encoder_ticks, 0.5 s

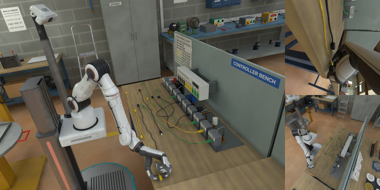R joints 49 40 128 13 -57 -49, 441 -478 9, -1 -79 -62, 100 -2 0, 8, tips 25 45 155, 25 88 157, 9 62 105, -14 57 94, -30 56 84. Torso joints 546. Base. Camera 278 -1170 912, 15 87 -47, 97 -22 -11
2604,2503,3504,2197,1405,1488,8,25,45,155,25,88,157,9,62,105,-14,57,94,-30,56,84,546,0,0,2048

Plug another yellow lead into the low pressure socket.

2604,2510,3501,2198,1400,1489,1,25,50,155,25,83,157,9,62,105,-14,57,94,-30,56,84,546,0,0,2048
